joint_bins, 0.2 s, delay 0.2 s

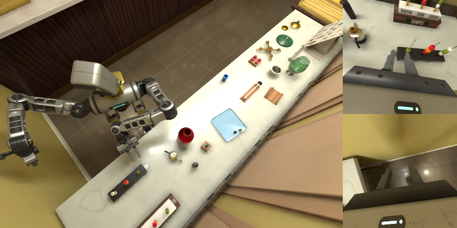R joints 59 122 -36 121 -86 99 78, 236 -530 970, 13 -39 -91, -95 -31 0, 45. L joints 118 8 -96 112 -112 98 112, 442 -10 955, 77 14 -62, 18 -98 0, 26. Torso joints 242. Base. Camera 618 96 1905, -33 18 -92, 41 91 4

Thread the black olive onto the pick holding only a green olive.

128 128 128 128 128 128 128 105 136 157 135 136 135 127 105 60 128 128 128 128
